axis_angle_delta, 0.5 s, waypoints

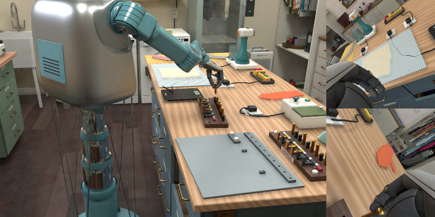R 587 -254 104, -8 -19 -98, 84 -54 3, 1, tips 15 39 124, 24 57 126, 6 52 125. L 482 320 223, 0 0 -100, -97 26 0, 60, tips 15 -9 125, 21 -84 126, 4 -85 125. Base. Camera -800 -1141 632, 69 62 -37, 67 -74 0

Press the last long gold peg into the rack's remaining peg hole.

right position: 0.8 1.0 -2.0; rotation: 0.23 -0.05 0.97 1.2; gripper: 0.0; thumb: 0.2 0.7 -0.2; index: -0.2 -0.9 -0.3; middle: 0.0 -0.1 0.0
left position: 0.0 0.0 0.0; rotation: -0.98 0.03 -0.21 0.1; gripper: 6.0; thumb: 0.0 0.0 0.0; index: 0.0 0.0 0.0; middle: 0.0 0.0 0.0
base: 0.0 0.0 0.0
